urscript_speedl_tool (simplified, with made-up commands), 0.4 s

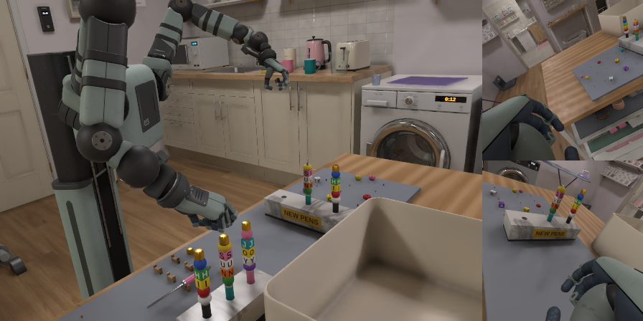R -78 349 643, 6 92 39, 99 -1 -13, 13, tips 14 21 90, 14 57 91, 5 37 63, -8 33 56. L 101 191 1263, -19 94 -29, -85 0 53, 13, tips 14 -21 90, 14 -58 92, 5 -36 62, -8 -34 55. Base. Camera 410, -3 32 95, 100 8 0

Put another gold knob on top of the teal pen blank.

right: speedl(in_tool([-0.077, -0.124, 0.029, -0.01, 0.08, 0.01]), a=5)
right: rq_move(212)
right: set_thumb([0.000, 0.000, 0.000])
right: set_index([0.000, 0.000, 0.000])
right: set_middle([0.000, 0.000, 0.000])
right: set_ring([0.000, 0.000, 0.000])
left: speedl(in_tool([0.001, 0.000, 0.000, 0.00, 0.00, 0.00]), a=5)
left: rq_move(212)
left: set_thumb([0.000, 0.000, 0.000])
left: set_index([0.000, 0.000, 0.000])
left: set_middle([0.000, 0.000, 0.000])
left: set_ring([0.000, 0.000, 0.000])
set_base([0.000, 0.000, 0.000])
